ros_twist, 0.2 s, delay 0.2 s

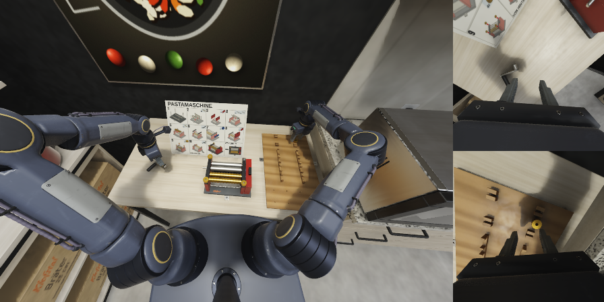R 589 -446 912, 0 0 -100, 28 -96 0, 46. L 433 282 1003, 0 0 -100, -89 -46 0, 45. Base. Head -3 55. Camera 46 -5 1596, 57 -3 -82, -6 -100 0

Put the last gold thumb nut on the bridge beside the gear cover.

right_twist: {linear: {x: 0.002, y: -0.006, z: -0.002}, angular: {x: 0.00, y: -0.01, z: -0.01}}
right_gripper: {position: 0.046}
left_twist: {linear: {x: 0.000, y: 0.000, z: 0.000}, angular: {x: 0.00, y: 0.00, z: 0.00}}
left_gripper: {position: 0.045}
cmd_vel: {linear: {x: 0.000, y: 0.000}, angular: {z: 0.00}}
head: {pan: 0.00, tilt: 0.00}
